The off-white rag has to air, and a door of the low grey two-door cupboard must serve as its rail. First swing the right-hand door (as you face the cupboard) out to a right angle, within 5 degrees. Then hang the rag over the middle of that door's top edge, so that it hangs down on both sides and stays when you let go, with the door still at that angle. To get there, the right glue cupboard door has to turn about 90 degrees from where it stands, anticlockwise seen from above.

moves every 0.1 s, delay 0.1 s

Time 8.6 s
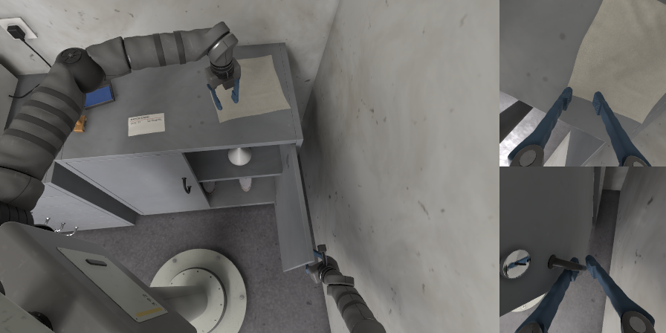C567 R557798279477584549591501541023e561669210 L481701393500600500588500547044e404627362

hold
R500500501
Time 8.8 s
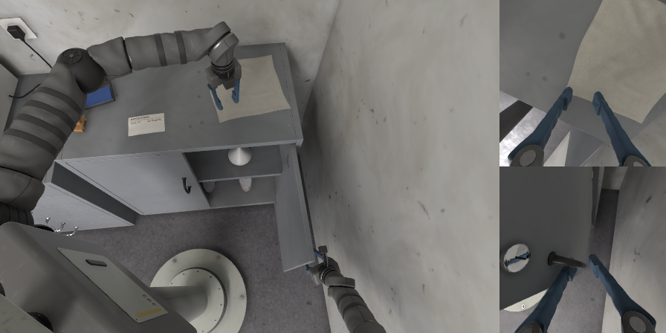C567 R557798278478584549591500541027e561669210 L481701393500600500588500547041e404627362

hold
hold
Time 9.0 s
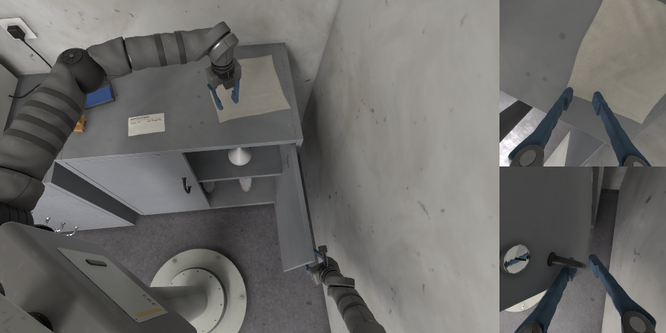C567 R557798278478584549591500541027e561669210 L481701393500600500588500547041e404627362

R502495496 L500506500
R504489490 L500513500
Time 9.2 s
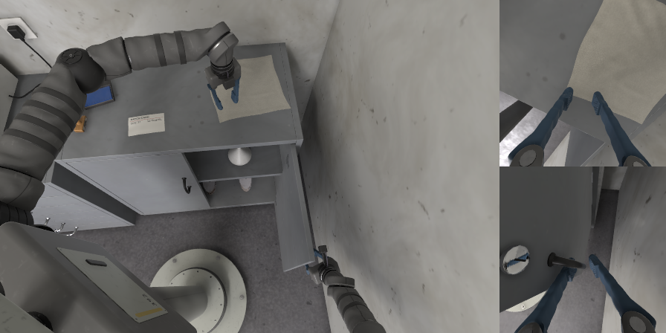C567 R557798279478584549591500541027e561669210 L481701393500600500588500547041e404627362

R509478481 L500519501
R511471474 L500522501
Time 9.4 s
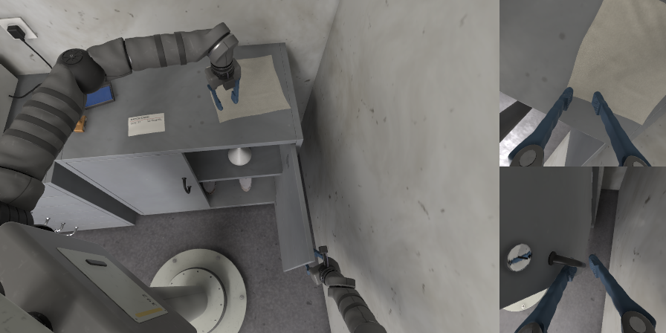C567 R558797278478584549591500541027e562668209 L481703393500600500588500547041e404628362

R511471474 L500523501
R509476479 L500523500
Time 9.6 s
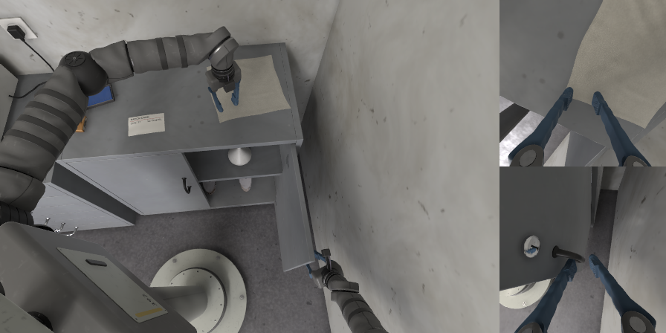C567 R559793274478584549591500541027e564663205 L481706393500600500588500547041e404630362

R505485487 L500519501
L500514500
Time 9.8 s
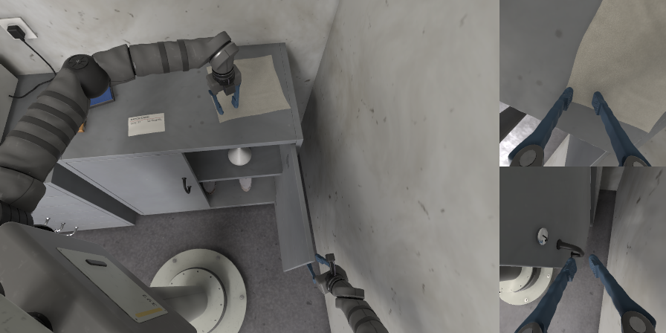C567 R561788270478584549591500541027e566659201 L481710393500600500588501547041e405632362

L500508500
R500499499
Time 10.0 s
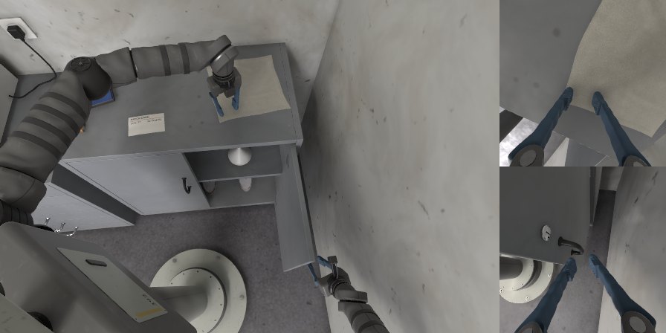C567 R562787269478584549591500541027e567657199 L481712393500600500588501547041e405633362

hold
hold
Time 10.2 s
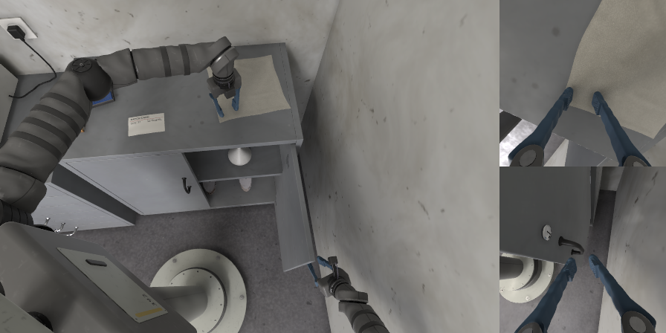C567 R562786269478584549591500541027e567657199 L481713393500600500588500547041e405634362

hold
L500501500
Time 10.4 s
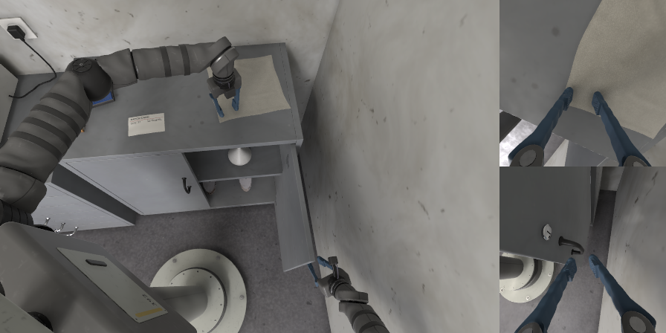C567 R562786268478584549591500541027e567657199 L481713393500600500588500547041e405634362

L500504500
L500505500
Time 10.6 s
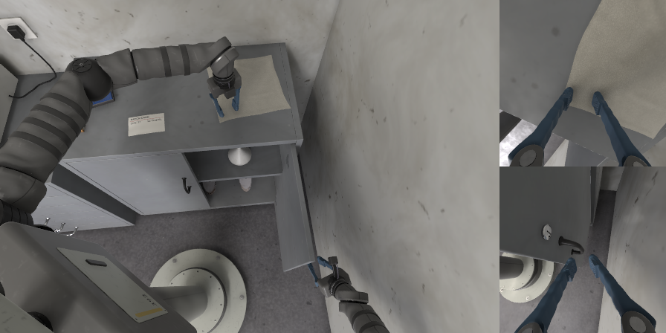C567 R562786268478584549591500541027e567657199 L481713393500600500588500547041e405634362

L500505500
L500505500500500500490
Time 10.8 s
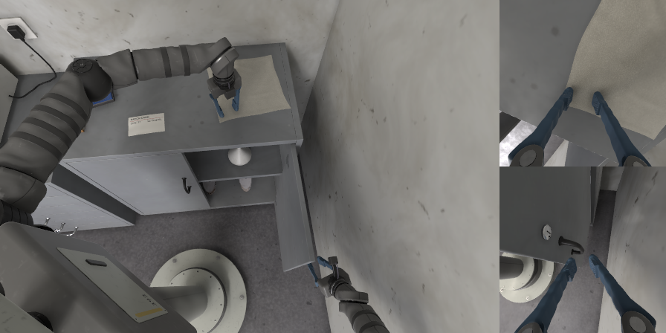C567 R562786268478584549591500541027e567657199 L481714393500600500588500547041e405634361

L500504500500500500490
L500504500500500500490
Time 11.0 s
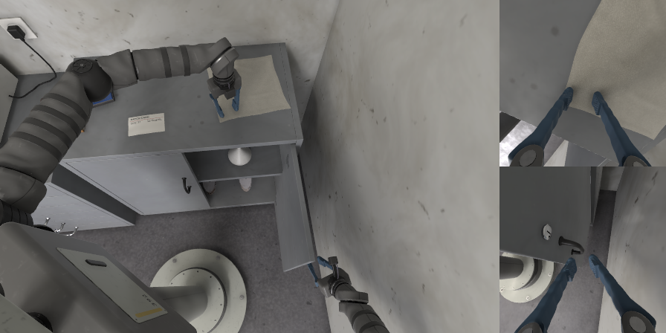C567 R562786268478584549591500541027e567657199 L481714393500600500588500547041e405634361

L500503500
L499503499500500500490
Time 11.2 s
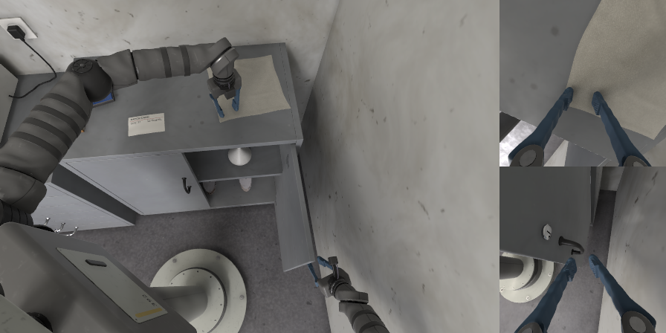C567 R562786268478584549591500541027e567657199 L481714393500600500588500547034e405634361

L499503499500500500490
L499502500500500500490
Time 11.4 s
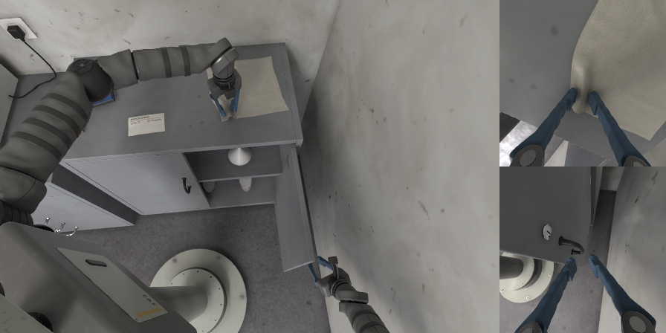C567 R562786268478584549591500541027e567657199 L481714393500600500588500547025e405634361

L500503500500500500490
L500502500500500500493
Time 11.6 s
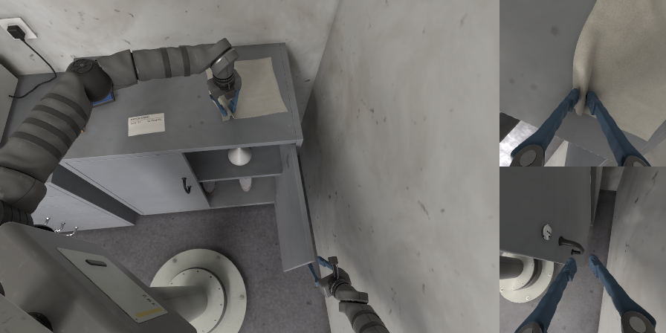C567 R562786268478584549591500541027e567657199 L481714393500600500588500547015e405634361

L500502500500500500494
L500502500
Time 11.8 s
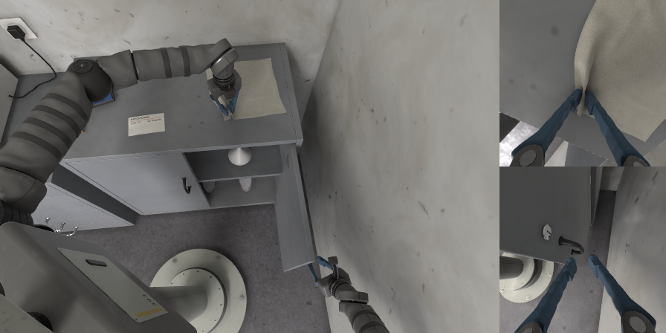C567 R562786268478584549591500541027e567657199 L481715393500600500588500547005e405634361

L500502500
L500503500
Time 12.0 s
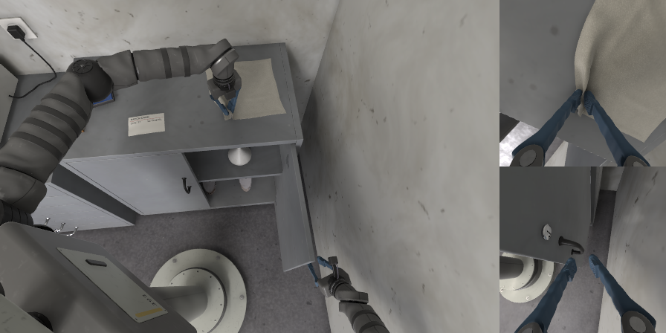C567 R562786268478584549591500541027e567657199 L481715393500600500588500547003e405634361

hold
hold
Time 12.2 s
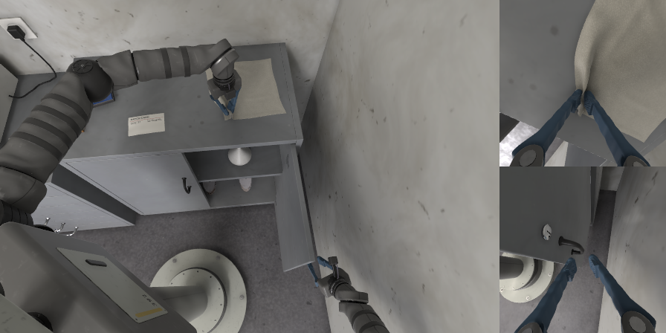C567 R562786268478584549591500541027e567657199 L481715393500600500588500547003e405634361

hold
hold
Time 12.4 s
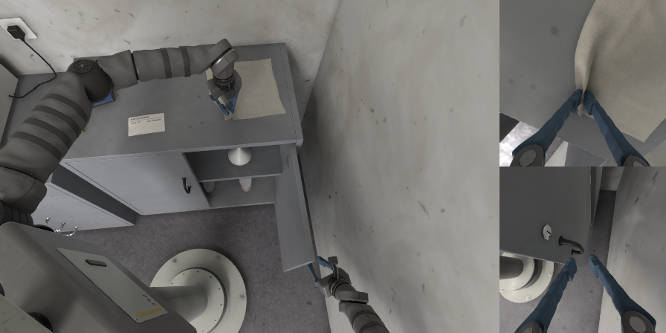C567 R562786268478584549591500541027e567657199 L481715393500600500588500547003e405634361

hold
hold
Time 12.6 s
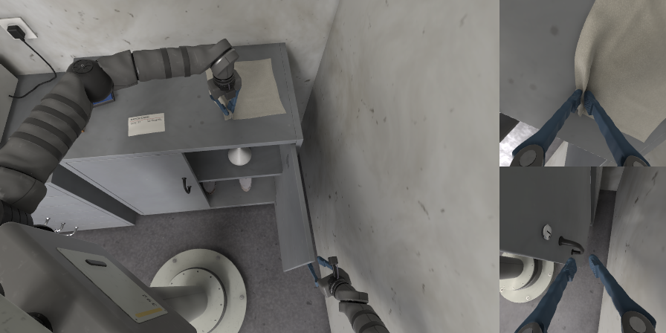C567 R562786268478584549591500541027e567657199 L481715393500600500588500547003e405634361

hold
L500502500
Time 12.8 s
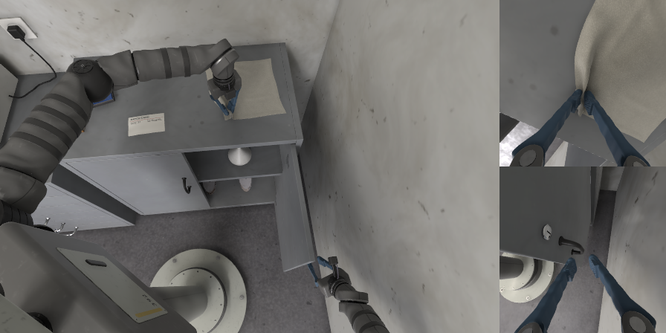C567 R562786268478584549591500541027e567657199 L481715393500600500588500547003e405634361

hold
L500503500
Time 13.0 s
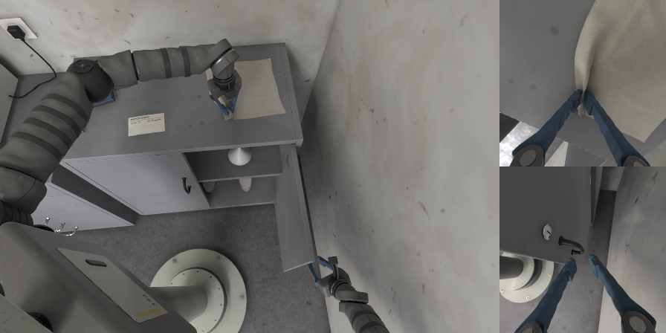C567 R562786268478584549591500541027e567657199 L481715393500600500588500547003e405634361

hold
hold
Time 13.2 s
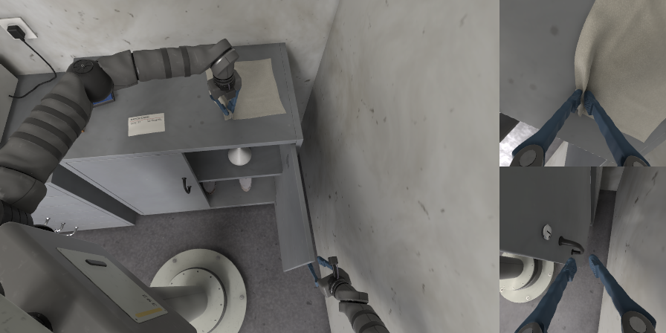C567 R562786268478584549591500541027e567657199 L481715393500600500588500547003e405634361

hold
hold
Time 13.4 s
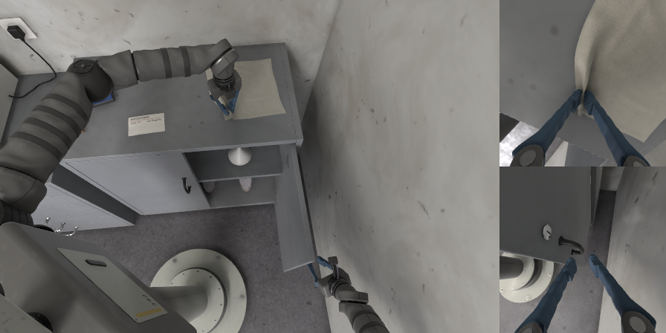C567 R562786268478584549591500541027e567657199 L481715393500600500588500547003e405634361

hold
L500502500
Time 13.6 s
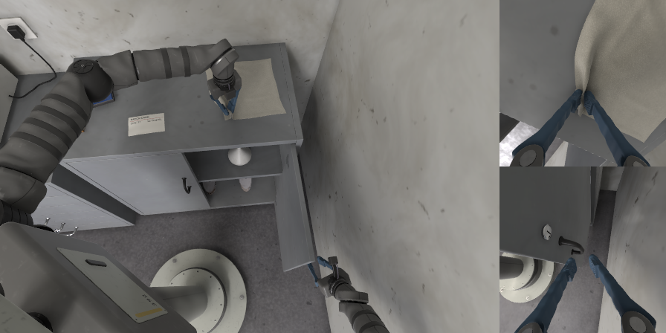C567 R562786268478584549591500541027e567657199 L481715393500600500588500547003e405634361

hold
hold
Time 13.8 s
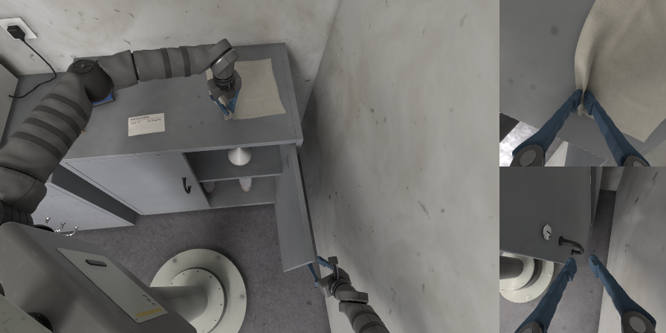C567 R562786268478584549591500541027e567657199 L481715393500600500588500547003e405634361

L500503500
hold
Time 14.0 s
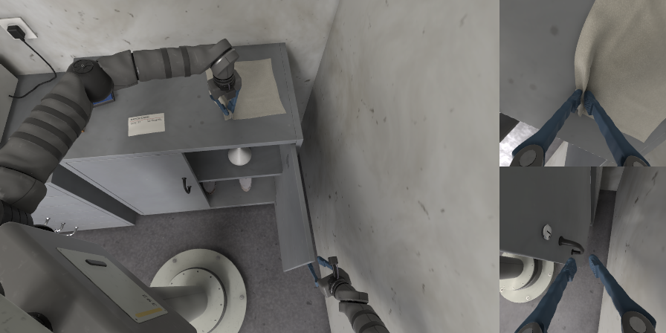C567 R562786268478584549591500541027e567657199 L481715393500600500588500547003e405634361

hold
hold
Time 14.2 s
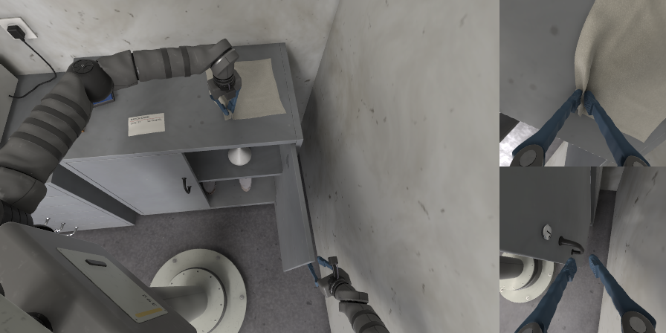C567 R562786268478584549591500541027e567657199 L481715393500600500588500547003e405634361

hold
hold
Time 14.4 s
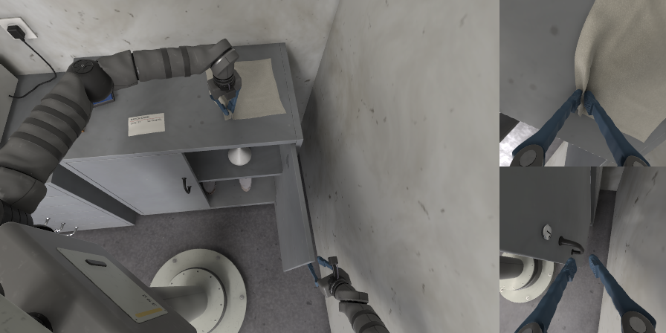C567 R562786268478584549591500541027e567657199 L481715393500600500588500547003e405634361

hold
hold
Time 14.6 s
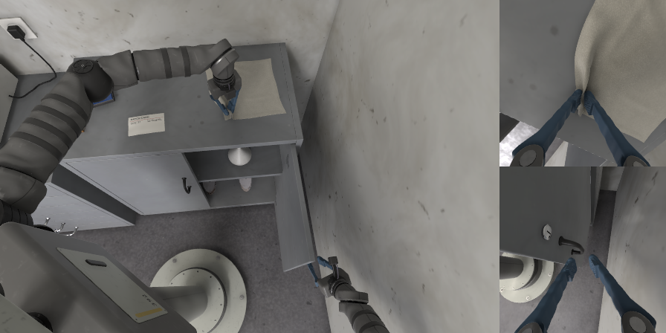C567 R562786268478584549591500541027e567657199 L481715393500600500588500547003e405634361

L500502500
hold
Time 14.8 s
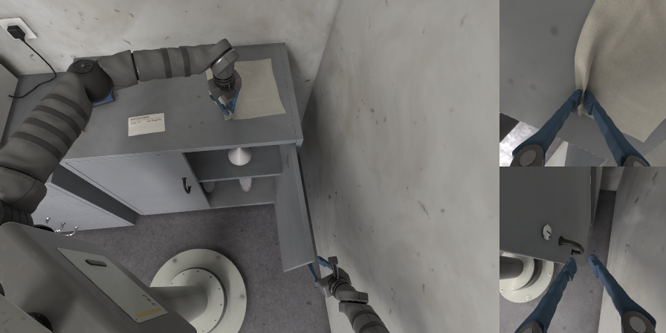C567 R562786268478584549591500541027e567657199 L481715393500600500588500547003e405634361

hold
L500503500
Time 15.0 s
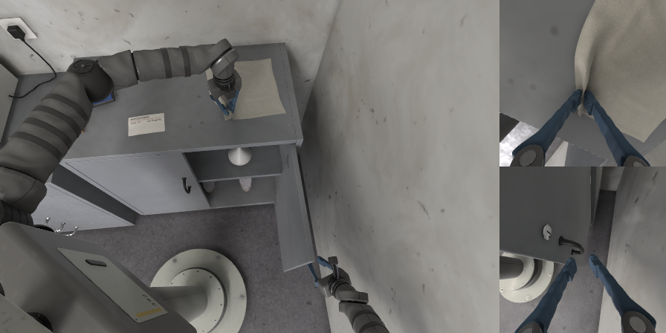C567 R562786268478584549591500541027e567657199 L481715393500600500588500547003e405634361

hold
hold
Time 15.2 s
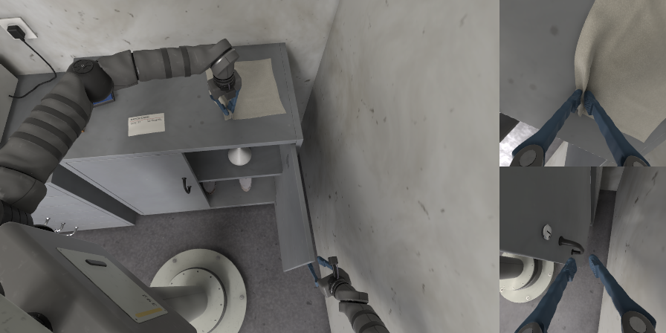C567 R562786268478584549591500541027e567657199 L481715393500600500588500547003e405634361

hold
hold
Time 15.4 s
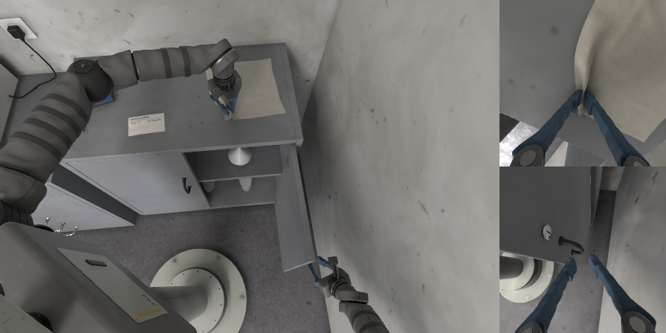C567 R562786268478584549591500541027e567657199 L481715393500600500588500547003e405634361

hold
hold
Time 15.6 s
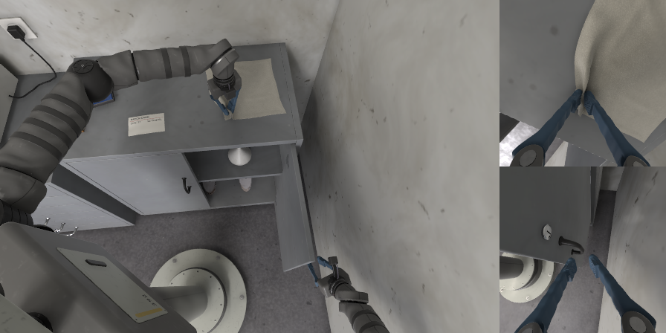C567 R562786268478584549591500541027e567657199 L481715393500600500588500547003e405634361

hold
hold
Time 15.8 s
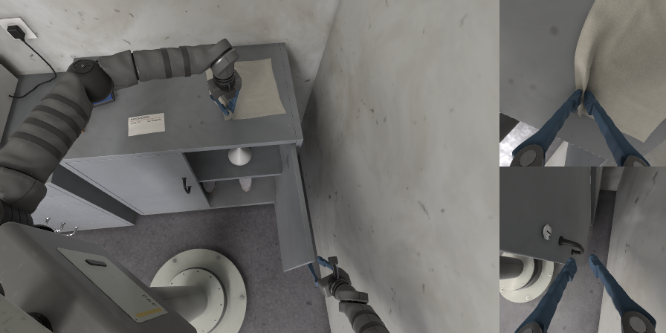C567 R562786268478584549591500541027e567657199 L481715393500600500588500547003e405634361

hold
R502497495 L501497498
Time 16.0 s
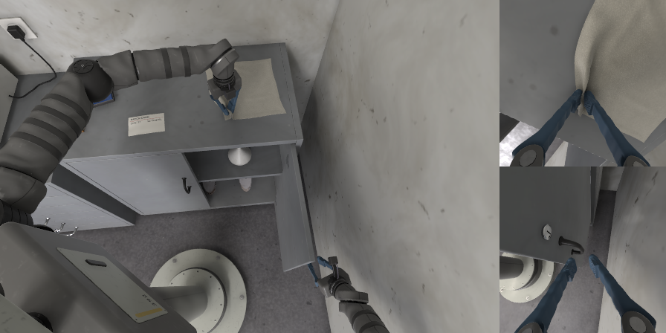C567 R562786268478584549591500541027e567657199 L481715393500600500588500547003e405634361

R505492487 L502490497
R509484474 L506477494500501499500
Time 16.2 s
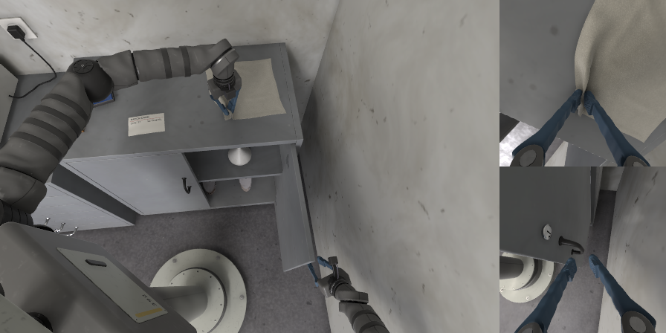C567 R562786268478584549591500541027e567657199 L481715393500600500588500547003e405634361

R513477461 L510462490501502498500
R514472451 L516449486501503497500
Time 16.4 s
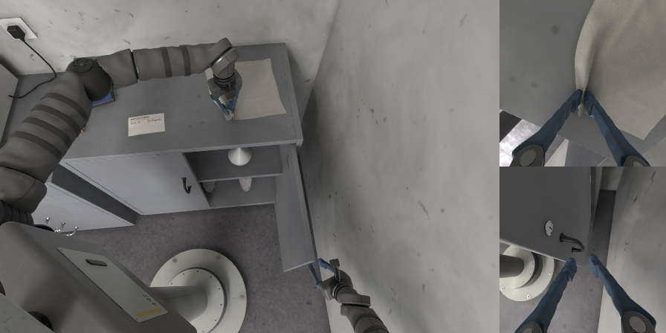C567 R563784265478584549591500541027e568655196 L481713393500600500588500547003e405633362

R514471445 L520442481501503497500
R511471443e496472448 L525438478501504496500
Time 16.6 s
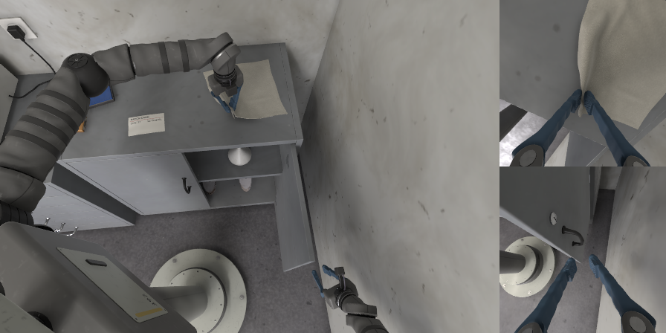C567 R565780258478584549591500541027e569651190 L484705391501600501589498546003e405629362

R508473444e492476447 L528438474501504495500
R505479453e491481455 L531439472501505495500
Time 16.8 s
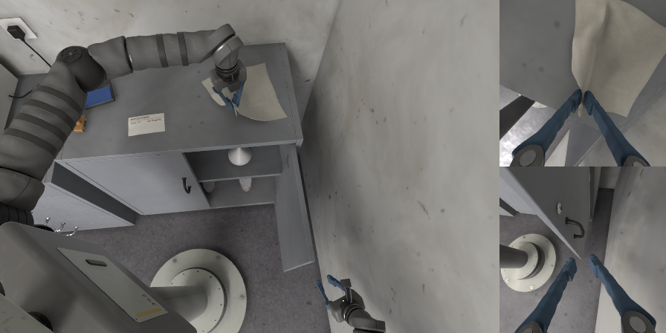C567 R567776249478584549591500541027e568646182 L487696388504600501590496544003e405624362

R503485465 L534441469501505495500
R502491480 L536444467501505495500
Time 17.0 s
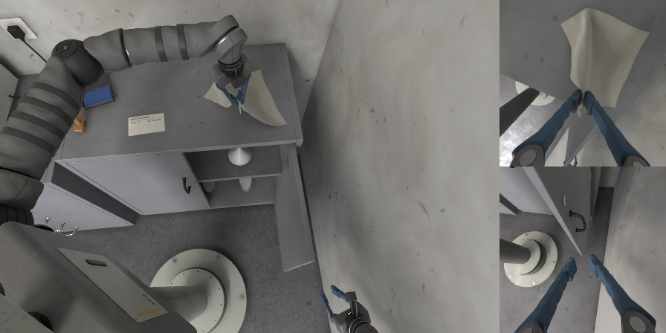C567 R568772241478584549591500541027e567642174 L492686383507600502591493542003e407619362

L538447465501506494500
L540450463501506494500
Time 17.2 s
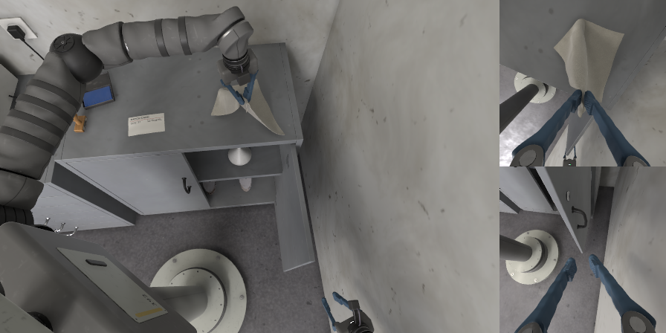C567 R569770237478584549591500541027e566641170 L497677379509600503591490539003e409615361

L543455461502506494500
L545461459502506494500
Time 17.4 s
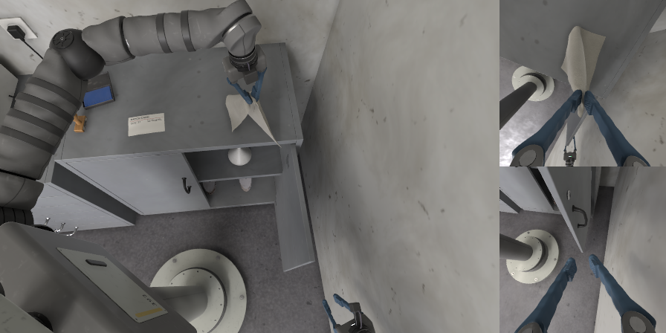C567 R569770236478584549591500541027e566640170 L504669373513599503592487536003e413611359

L548466456502507493500e532489484
L550470454502507492500
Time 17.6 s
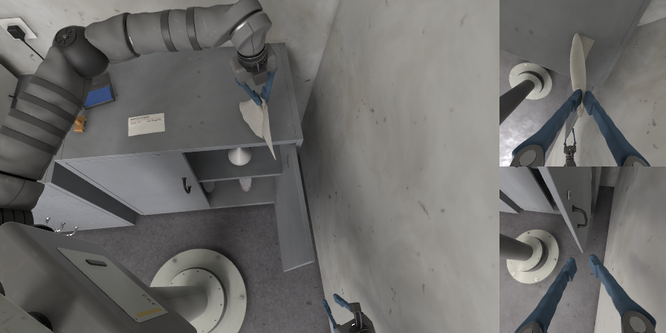C567 R569769236478584549591500541027e566640169 L510663367516599504593484533003e418608357

L552474452502507492500
L554477451502507492500
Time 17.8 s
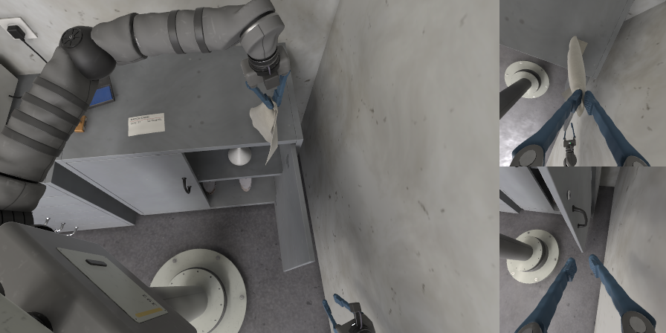C567 R569769236478584549591500541027e566640170 L518658360520598504594480529003e423606354

L554479450502507492500
L555480450502507492500
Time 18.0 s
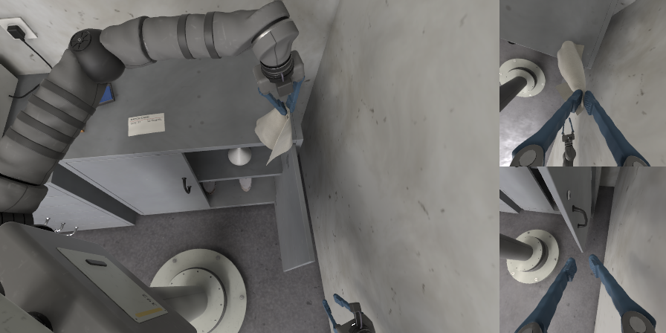C567 R569769236478584549591500541027e566640170 L527654352524597504594476525002e429605351

L555480450502507492500
L555480450502507492500
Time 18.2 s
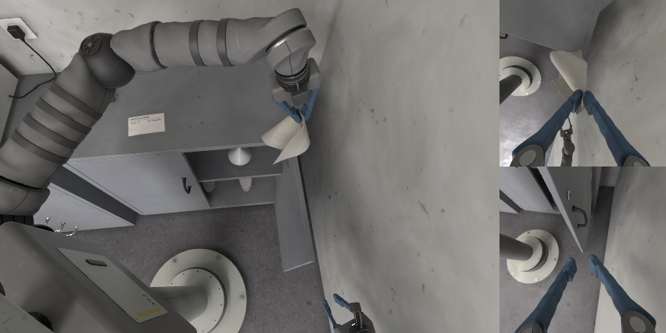C567 R569769236478584549591500541027e566640170 L535651344528596504594472522002e435603346

L555481450502507492500
L552482452502506493500e539498460
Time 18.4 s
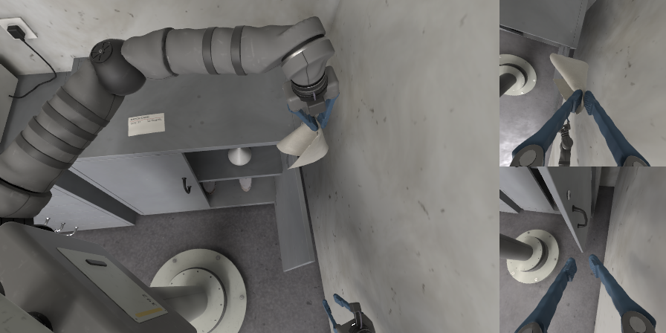C567 R569770236478584549591500541027e566640170 L544647337532595504593468518002e442602341

L549483455502506493500
L542485461502505494500
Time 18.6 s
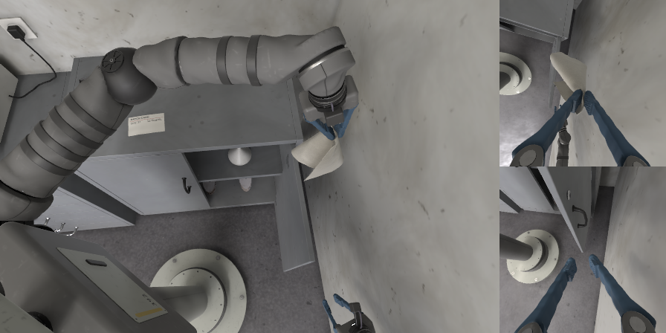C567 R569769236478584549591500541027e566640170 L552645329535594504592465514002e448601334

L534488468502504494500
L525490477501503496500
